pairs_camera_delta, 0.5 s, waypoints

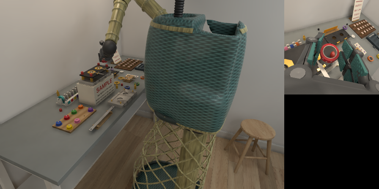R -268 -262 1346, -32 7 94, 93 -16 33, 44. Base. Camera 1575, 2 -87 -49

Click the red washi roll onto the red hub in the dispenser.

position x=-79 y=+94 z=-148 rotation rx=+0.1 ry=-9.9 rz=-5.6 grip=-13 | base forward=+0 left=+0 turn_left=+0.0
